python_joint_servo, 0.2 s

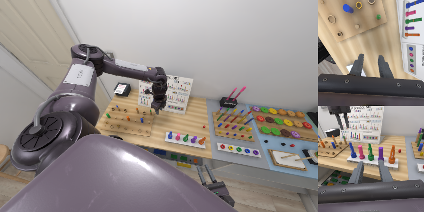R joints 23 63 -113 113 55 9 -144, 302 -103 143, 71 67 -22, 69 -73 0, 33. L joints 92 52 -115 97 -66 -1 43, 465 273 160, -1 -1 -100, 100 -3 -1, 33. Torso joints 885. Base. Head 34 53. Camera 117 41 768, 50 34 -80, 55 -83 0
right.servo_j([0.409, 1.094, -1.979, 1.977, 0.961, 0.165, -2.518])
right.gripper.move(0.033)
left.servo_j([1.598, 0.903, -2.015, 1.698, -1.148, -0.022, 0.757])
left.gripper.move(0.033)
torso.move(0.885)
base.move(0.000, 0.000, 0.000)
head.move(0.587, 0.921)

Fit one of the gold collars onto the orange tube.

left.servo_j([1.620, 1.016, -2.065, 1.686, -1.119, -0.019, 0.422])
